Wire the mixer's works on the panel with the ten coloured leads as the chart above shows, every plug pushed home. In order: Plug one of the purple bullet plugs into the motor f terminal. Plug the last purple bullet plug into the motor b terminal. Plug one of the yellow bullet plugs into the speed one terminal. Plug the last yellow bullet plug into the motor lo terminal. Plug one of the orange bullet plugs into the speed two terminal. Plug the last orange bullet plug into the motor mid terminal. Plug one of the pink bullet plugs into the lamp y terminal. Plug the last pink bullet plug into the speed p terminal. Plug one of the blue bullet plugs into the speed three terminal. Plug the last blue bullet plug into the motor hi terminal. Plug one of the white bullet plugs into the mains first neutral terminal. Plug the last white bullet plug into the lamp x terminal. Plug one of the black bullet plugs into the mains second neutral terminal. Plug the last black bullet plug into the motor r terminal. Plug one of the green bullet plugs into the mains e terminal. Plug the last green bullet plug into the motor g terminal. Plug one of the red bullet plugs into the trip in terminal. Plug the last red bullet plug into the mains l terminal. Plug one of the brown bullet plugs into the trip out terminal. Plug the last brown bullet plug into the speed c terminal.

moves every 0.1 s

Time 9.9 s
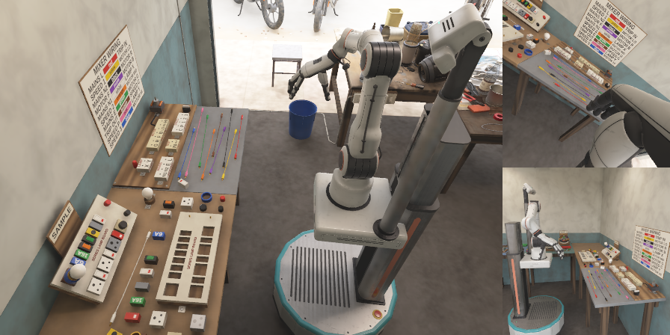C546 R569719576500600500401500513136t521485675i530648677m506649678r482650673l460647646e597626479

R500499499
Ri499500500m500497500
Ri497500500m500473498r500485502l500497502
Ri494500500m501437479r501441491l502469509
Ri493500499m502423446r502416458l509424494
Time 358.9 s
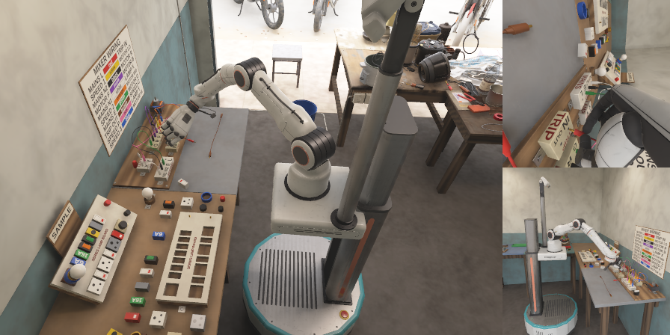C546 R401768561425566508491502400000t525552655i527577657m510564588r486561579l468560572e501662524

R499499498
R496501497m500500501
R494503497
R495503497
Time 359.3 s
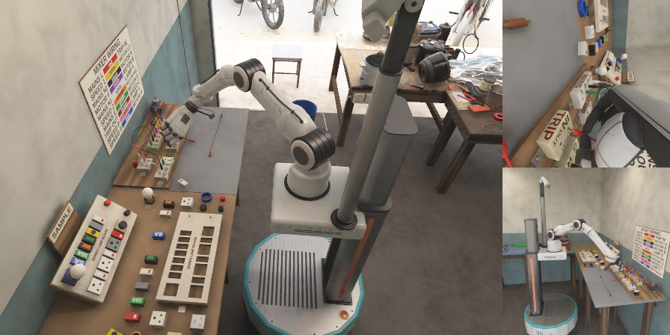C546 R399769561426566508491502400000t525552655i527577657m510564589r486561579l468560572e500664524

R497502497
R498502498
R499502498
R502501500t501508496i501492495
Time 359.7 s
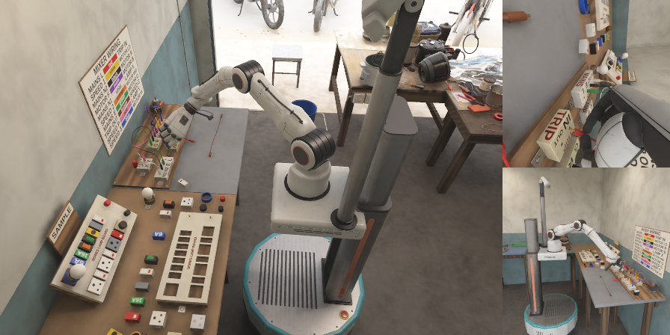C546 R397771560426566508491502400000t524552655i527577657m510564589r486561579l468560572e499665524

R504500501t501507496i501493496
R505499501t501508496i501492495
R505499500t502509496i502491495
R505499499500500502500t502511495i502489494
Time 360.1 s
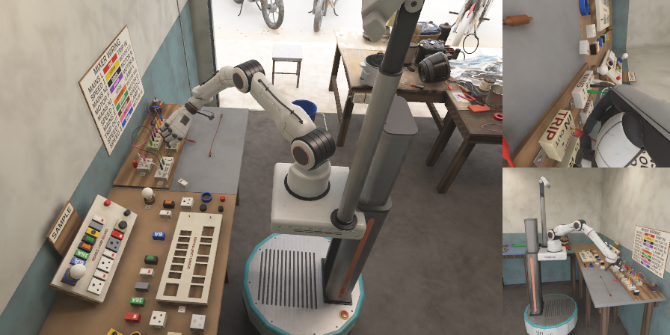C546 R399770561425566508491502400000t524552655i526577657m510564589r486561579l468560572e500664524

R506500499499500504500t502512494i502488493
R507500499499500505500t503514493i503487492
R507500499499500506500t503515492i503485491
R506501498499500507500
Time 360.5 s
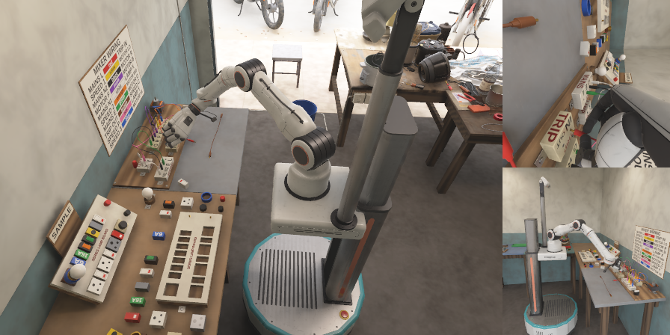C546 R400770561421561507491500400000t524553655i527577657m510564589r486561579l468560572e502664526

R506501498499500506500
R506500498499500504500
R505500498499500502500
R504500498499499501500
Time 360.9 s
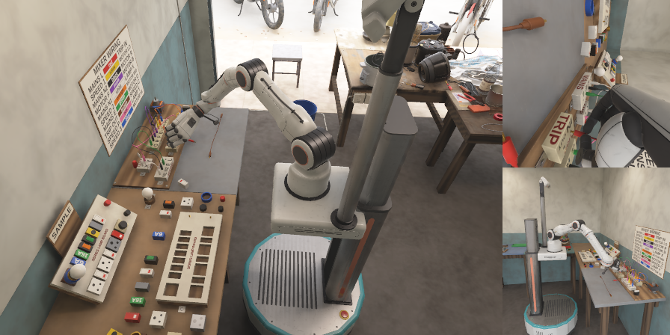C546 R402770561417555507491498400000t524553655i526577657m510564589r486561579l468560572e503664527

hold
hold
hold
R502501498t505523488i505478486m500500501l501499501
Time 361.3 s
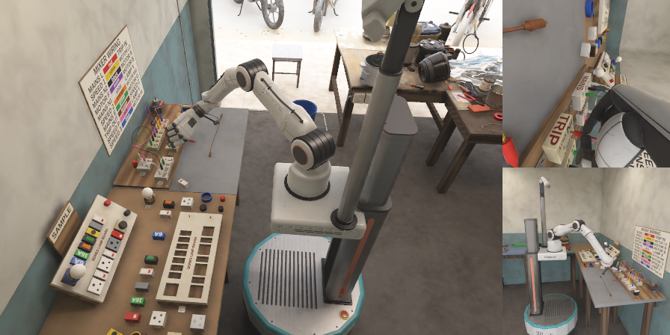C546 R402770561417555506491497400000t524553655i526577657m510564589r486561579l468560572e503665527

R502504498t505529482i506473480
R503506498t506530482i507472480l501500500
R503508499t506531481i507471478
R503509499m500500499
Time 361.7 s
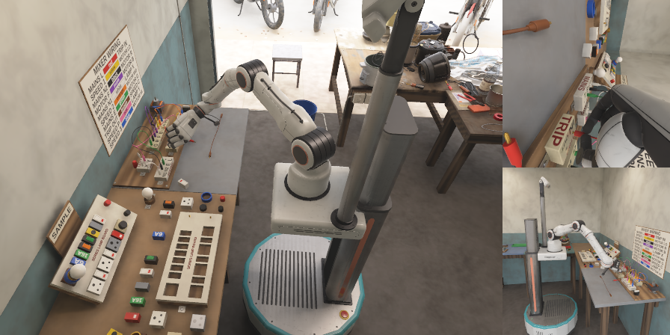C546 R402771561417555506492498400000t524553655i526578658m510564590r486561579l469559572e503666528

R503510499
R504509500
R505511500
R505512500
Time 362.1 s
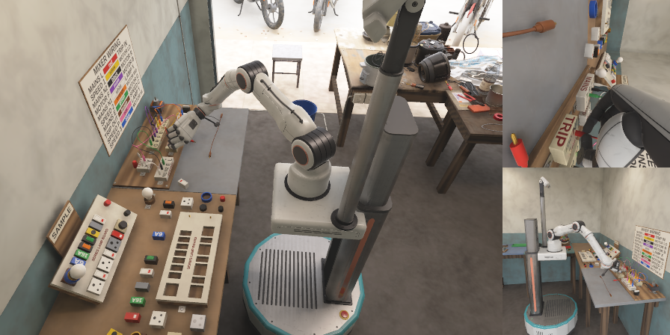C546 R403773561416555506492498400000t522554654i526578658m510564589r486562579l469559572e503667528

R504511499
R503511499
Rt507529482i507469477
hold
R503510499
hold
Rt507522488i506475484
R502505499t502508496i502491495
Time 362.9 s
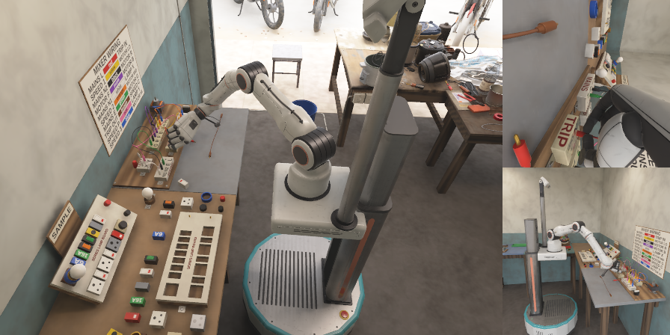C546 R403773561416555506491497400000t520555654i526579659m510564589r486562579l469559572e503668528

R501501499t500499500i500501500
R501500499t500498500
R502499499i500502500
R509494499t500497500i499503500
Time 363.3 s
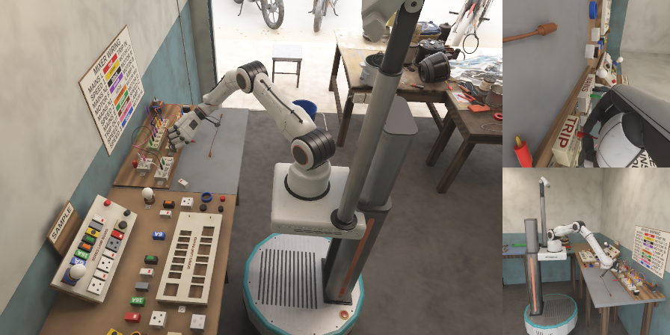C546 R403774561417555506491497400000t520553654i526580659m510564589r486562579l469559572e503667528

R517489498500500499500t501494500i499507499m500499503r500499502l500499502
R520482496499501491500t503492500i499508498m500499508r500500505
R518479495497503482500t503495500m499499508r500499506l501497507
R512479494496504475500t503498501i500502499m499500509r500495507l501498504
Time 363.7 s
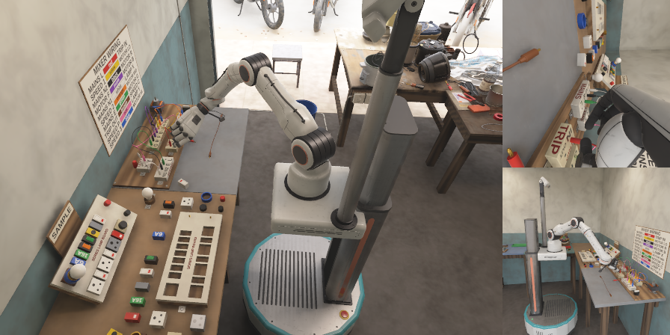C546 R411768560425566506488496401008t522546654i525588657m509563596r486561584l469558575e506657525

R508482494495505472500m499500508r500497508l501498507
R504482493494506472500t501500500m500499507l501499506
R502482493493507473500m500499505r500501504l501499506
R502481491492507473500r500500503l500500503
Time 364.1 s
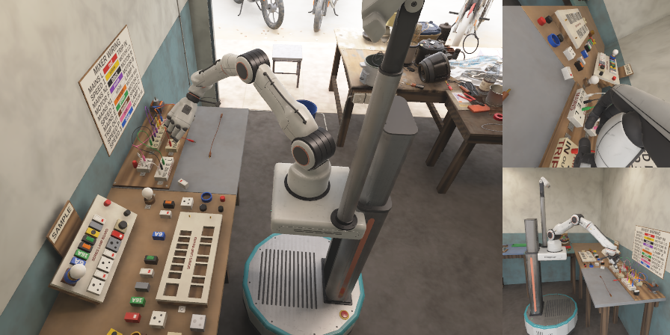C546 R415762558453588505479494402008t524546655i525588657m509562603r486558591l470556583e503652520

R503479489492506474500l500500501
R503474484493506480500
R503471481495505487500
R503475483497502494500
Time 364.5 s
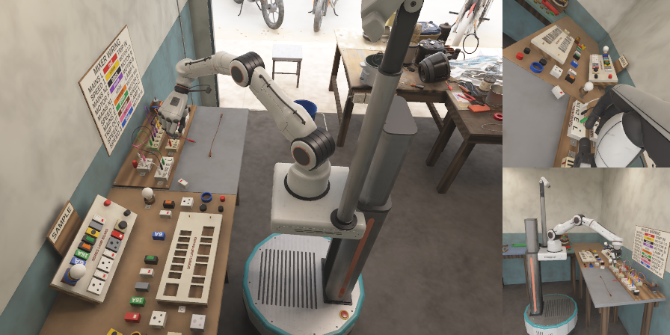C546 R417753552485599498467493406008t524546654i525588657m509561605r486557594l469555584e499653516

R501483487
R501491493
R501497497
hold
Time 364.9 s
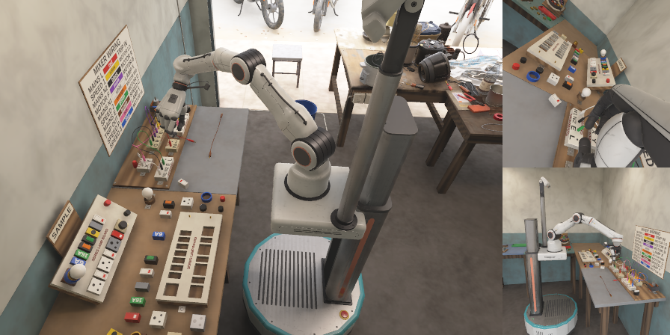C546 R418747547488599496466492406008t524546654i525588657m509561605r486557594l469555584e500649514

hold
B500499500
B500491500
B499477501
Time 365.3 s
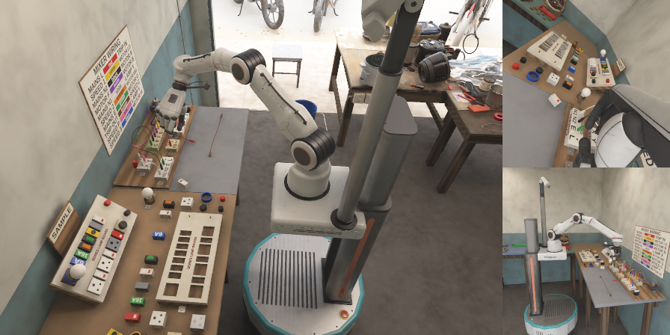C546 R418747548488599496466492406008t524546654i525588657m509561605r486557594l469555584e500650516

B498462501
B498451501
B498446501
B498446502
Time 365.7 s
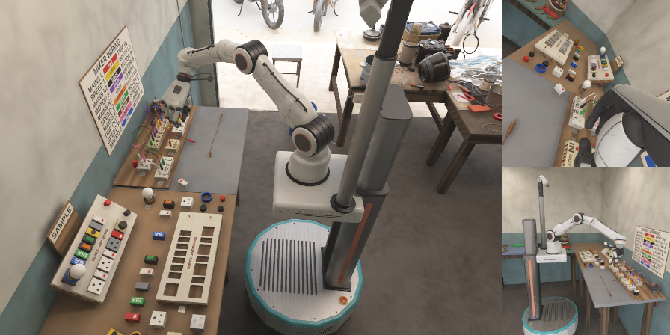C546 R420747564488599496466492406008t524546654i525588657m509561605r486557594l469555584e502650535

B498452502
B499462501
B499477500
hold
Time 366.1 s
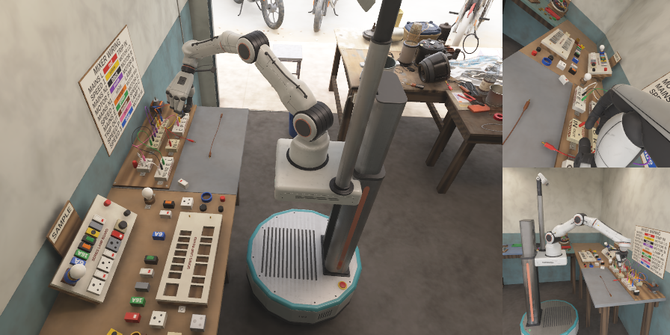C546 R422747584488599495467491406008t524546654i525588657m509561605r486557594l469555584e504650552

hold
hold
hold
hold
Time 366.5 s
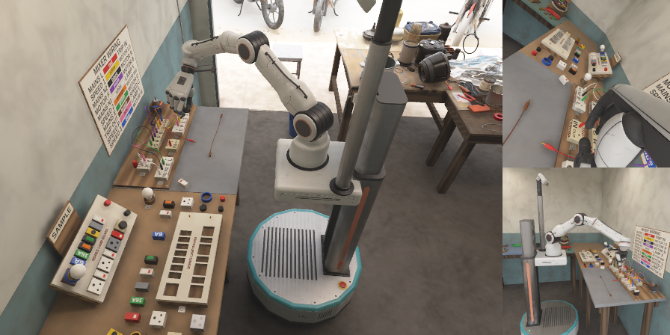C546 R422747583488599496467492406008t524546654i525588657m509561605r486557594l469555584e504650551

hold
hold
R501507499
R501517500
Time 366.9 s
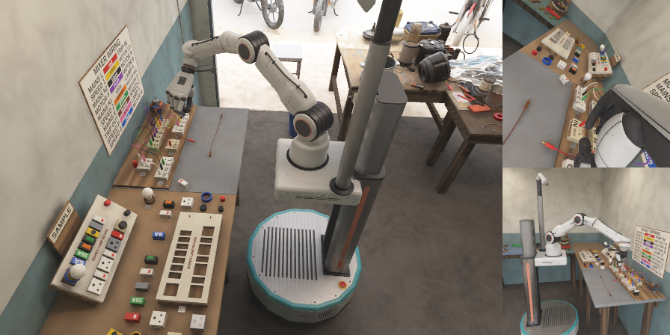C546 R422747584488599496467492406008t524546654i525588657m509561605r486557594l469555584e504650552

R501530501
R502537501
R502539500501501500500
R502534500
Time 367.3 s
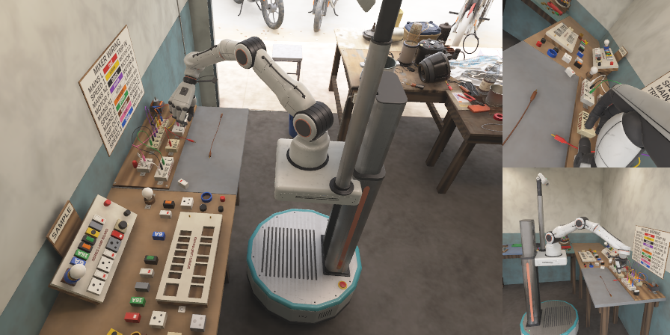C546 R422763585489599496466492406008t524546654i525588657m509561605r486557594l469555584e502658555

R502524500
R501516500
R501507500
hold
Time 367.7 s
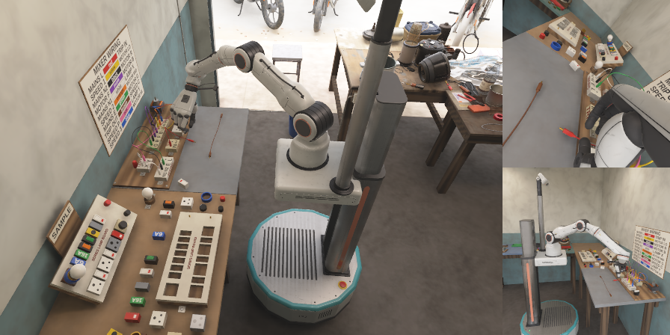C546 R423772585489599496466492406008t524546654i525588657m509561605r486557594l469555584e500662556

hold
hold
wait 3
R501499498
hold
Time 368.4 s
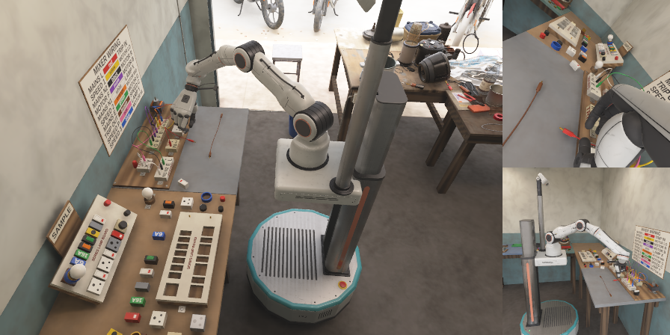C546 R423772585489599496466493406008t524546654i525588657m509561605r486557594l469555584e500661556

hold
hold
R501508495
R500518490
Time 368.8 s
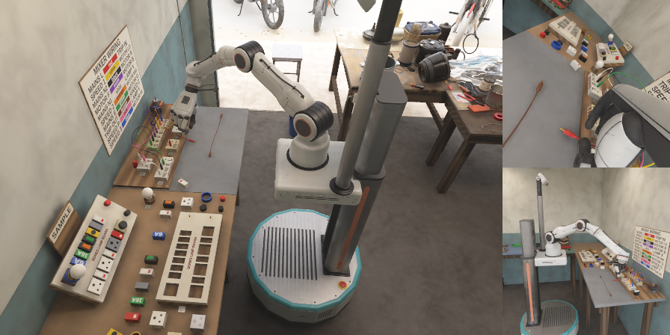C546 R423774583489599496466492406008t524546654i525588657m509561605r486557594l469555584e500662556

R500527487
R500530489500500500500
R501526493
R501518497
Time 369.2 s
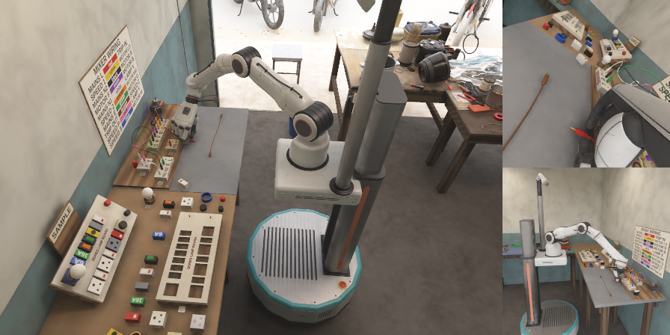C546 R422786580489599496466492406008t524546654i525588657m509561605r486557594l469555584e498667556

R501508499
hold
hold
Rt500504501i500494500
hold
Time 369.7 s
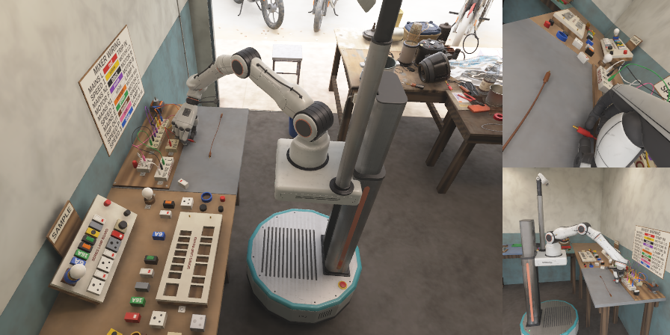C546 R422788580489599496466493406006t524547654i525588657m509561605r486557594l469555584e497668556

hold
Rt501503501i501494500
hold
Ri501495500
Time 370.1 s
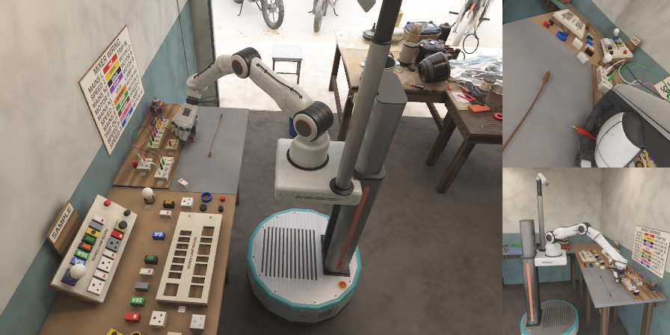C546 R422787580489599496466493406000t524551655i526581657m509561605r486557594l469555584e497668556

Rt500499499i500499499
Rt500501498i500497498m500501499r500500498l501500499
Rt501504497i501496497m500500495r500500496l501501496
Ri501495498r500500496
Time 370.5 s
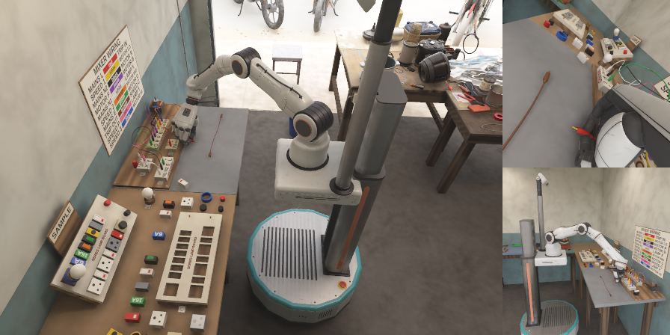C546 R422788580489599496466493406000t524551654i526579656m509562603r486557592l470556583e497668556

R501499499t501505499m500500495r500500496l501501496
R501497499m500500496r500500496l501501497
R501494499m500500496r500500496l501501497
R501492499i500495498m500500496r500501496l500501497
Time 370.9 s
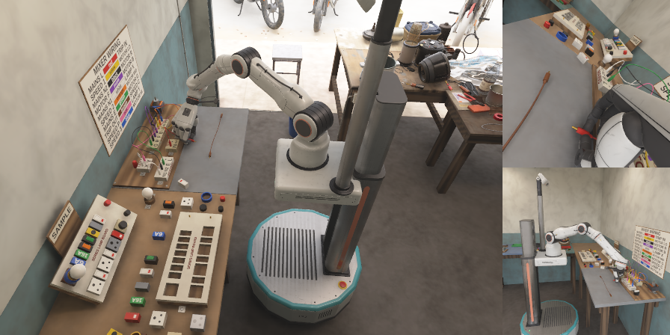C546 R423787580489599496466492406000t525552654i526579656m509562598r486557587l470557579e497668556

R501489499t501505498m500500496r499501496l500501497
R500487499m500500496r499501496l500501497
R500485499i501495498m500500496r499501496l500501497
R501484499
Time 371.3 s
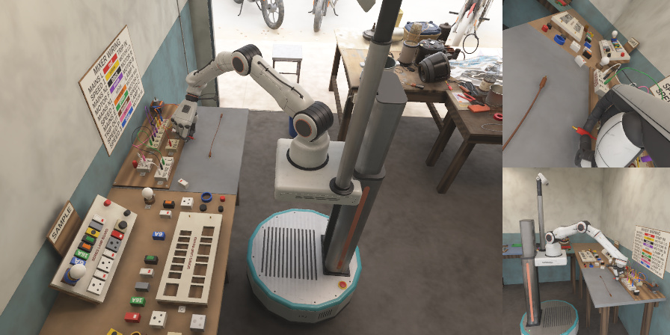C546 R422782580489599496466492406000t525552654i526579656m509562592r486558582l469559574e498664555

R501486500m500501497r500502498l500501498
hold
R501499499m500502498r500502498
hold
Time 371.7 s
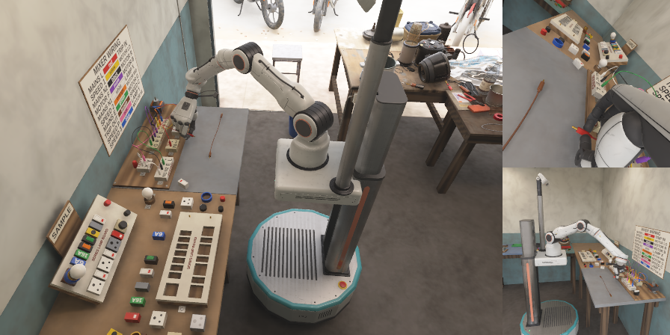C546 R423779580489599496466492406000t525552654i526579656m509563589r486560580l469560572e499662555

hold
R500488497500499500500t501509496i502492496m500500502r500500501l501499501
R500477492500497501500t502514494i503487493
R499470481502491507500m500500501
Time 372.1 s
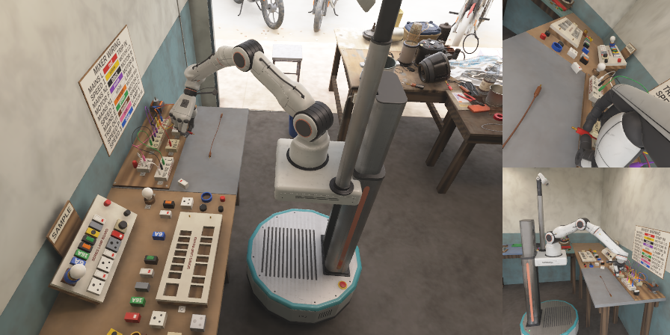C546 R422772577487599496470492405000t525553654i528578656m509564590r486560581l469559573e499659554

R499470470504483512500t502515493i502486492m500500499r499501499l500500499
R498475467505479517500
R498484469504478519500
R498491472502479520500
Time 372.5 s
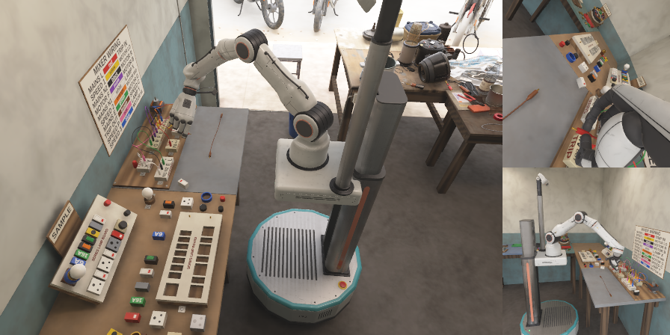C546 R420763564463593496502496400000t524553654i528578656m509564589r485561580l469559572e502646546

R497494473500478521500
R496496476497478521500
R495497478495477521500
R494498479494477520500
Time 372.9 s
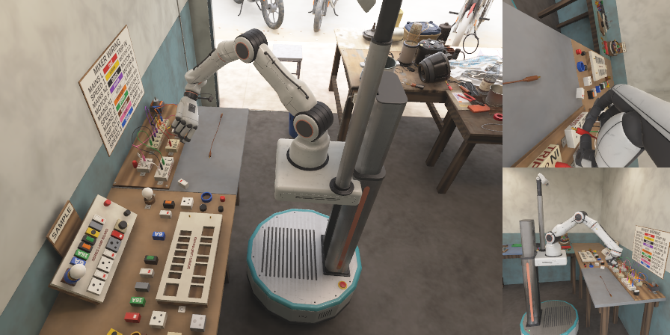C546 R417761554442579479532499405000t524553654i528578656m509564589r485561580l469559572e502645545

R490499479493478520500
R479501474493483516500
R468504469495489510500
R464512469497494505500
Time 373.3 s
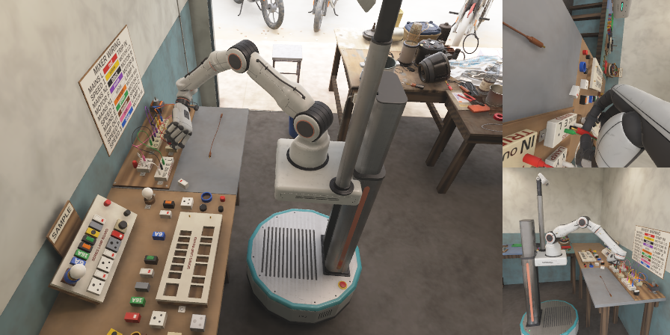C546 R404761539434561456557502418000t524553654i528578656m509564589r485561580l469559572e494656545

R469519475
R481521486
R493518495
R499510499
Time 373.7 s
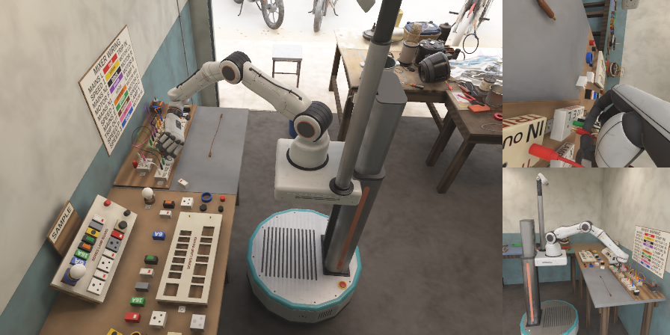C546 R397769534434560454558501418000t524553654i528578656m509564589r485561580l469559572e488666543

hold
R501499500
hold
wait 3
R501500500
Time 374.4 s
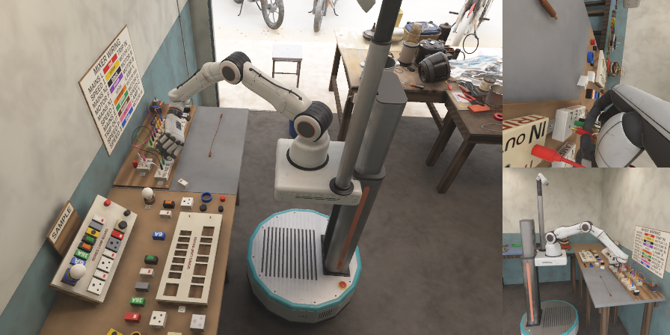C546 R397770534434560455557501418000t524553654i528578656m509564589r485561580l469559572e488666543

hold
R501499500
hold
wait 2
R502499501493500503500
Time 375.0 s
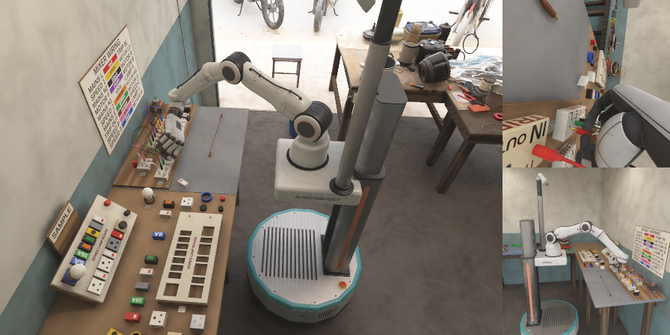C546 R397770534434560455557501418000t524553654i528578656m509564589r485561580l469559572e488666543

R503498502487500505500
R504499503485501506500
R503499502486501506500
R503500500491501504500
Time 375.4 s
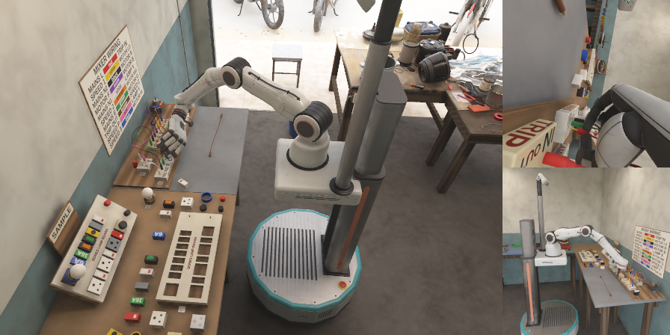C546 R398768534430545445557490418000t524553654i528578656m509564589r485561580l469559572e488676548

hold
R501499500499500501500
hold
hold
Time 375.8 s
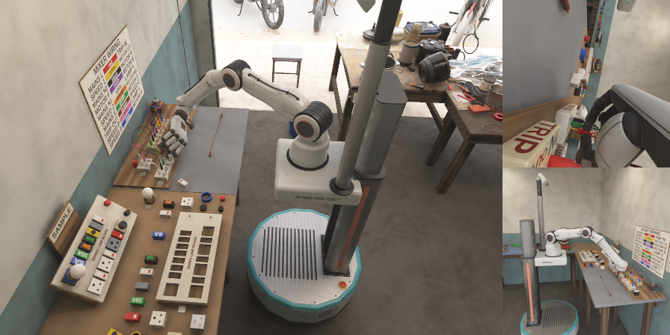C546 R398768535429542444557488419000t524553654i528578656m509564589r485561580l469559572e488677549

R499501497
R497503495
R497503494
R498502495
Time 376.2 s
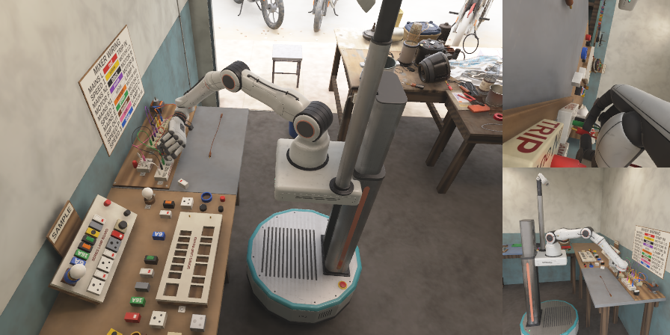C546 R397770533429542444557488419000t524553654i528578656m509564589r485561580l469559572e487679548

R499502496
R500503497
R500502499
R501502501
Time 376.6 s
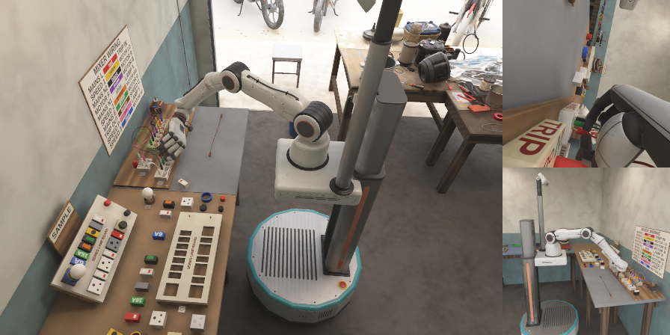C546 R396770533429542444557488419000t524553654i528578656m509564589r485561580l469559572e487679548

R502501502
R502499502
R503499502502500499500
R504499503503499496500
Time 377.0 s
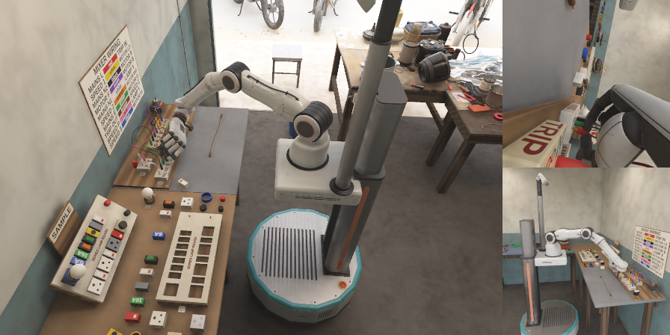C546 R397771533429542444557488419000t524553654i528578656m509564589r485561580l469559572e487679548

R504499502505499494500
R503499502506499494500
R504498502505499494500
R504499502504499496500
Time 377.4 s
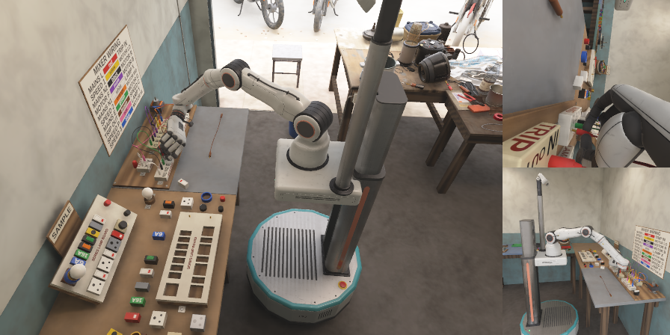C546 R398771534434553447557489418000t524553654i528578656m509564589r485561580l469559572e487676547

R503499501503499498500
hold
hold
Rt503512494i501487493l501501500
Rt503515493i501485492
